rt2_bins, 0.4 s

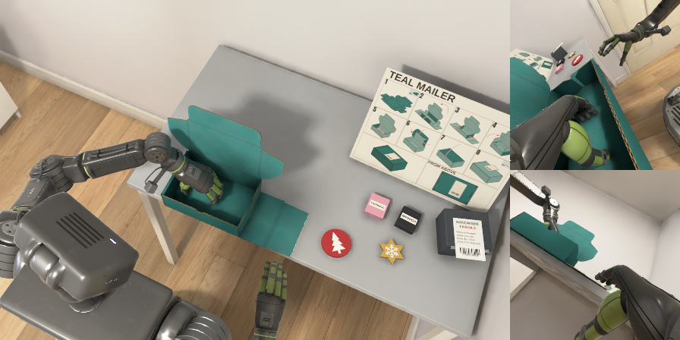R 316 -248 755, 89 26 -39, 37 12 92, 96, tips 15 -12 123, 21 104 125, 3 107 125, -12 107 122, -28 103 103. L 434 26 817, 1 0 -100, -13 99 0, 66, tips 14 -6 124, 21 -86 125, 3 -87 125, -13 -88 121, -28 -89 109. Base. Camera -74 -373 2136, 44 20 -88, 43 -90 1

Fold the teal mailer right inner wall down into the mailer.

0 126 129 98 133 114 115 0 128 128 128 128 128 128 128 128 128 128 128 128 128 128 128 128 128 128 128 128 128 83 128 128 128 128 128 128 128 128 128 128 128 128 128 128 128 128 128 128
